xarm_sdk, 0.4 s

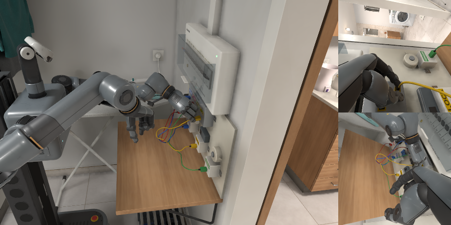R 445 -302 336, 4 -8 -100, 59 81 -4, 18, tips 17 23 123, 26 70 125, 6 44 74, -13 40 66. L 684 -101 269, 71 6 -70, -24 96 -16, 3, tips 17 -30 125, 24 -55 124, 6 -44 75, -13 -40 66. Base. Camera 423 -979 815, 15 85 -50, 99 -15 3
right.set_servo_cartesian([445.0, -301.5, 335.7, -177.7, 4.3, 144.1])
right.set_gripper_position(155)
right.move_thumb(16.6, 22.7, 123.3)
right.move_index(25.6, 70.0, 125.2)
right.move_middle(5.6, 43.5, 74.4)
right.move_ring(-13.1, 40.5, 66.3)
left.set_servo_cartesian([684.2, -100.5, 269.1, -166.8, 44.3, -156.7])
left.set_gripper_position(26)
left.move_thumb(16.6, -30.1, 124.9)
left.move_index(24.2, -55.2, 124.0)
left.move_middle(5.6, -43.8, 74.6)
left.move_ring(-13.1, -40.5, 66.4)
base.move(0.0, 0.0, 0.0)

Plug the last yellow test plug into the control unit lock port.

right.set_servo_cartesian([452.5, -299.3, 333.0, -177.4, 4.0, 144.2])
right.move_thumb(16.7, 22.7, 123.3)
right.move_index(25.9, 70.0, 125.2)
right.move_middle(5.6, 43.9, 73.7)
right.move_ring(-13.2, 40.3, 66.3)
left.set_servo_cartesian([690.8, -90.7, 267.0, -166.8, 44.8, -155.2])
left.set_gripper_position(18)
left.move_thumb(16.7, -34.5, 123.7)
left.move_index(25.4, -63.5, 126.2)
left.move_middle(5.6, -43.8, 74.7)
left.move_ring(-13.2, -40.4, 66.5)
base.move(0.5, 0.0, 0.2)
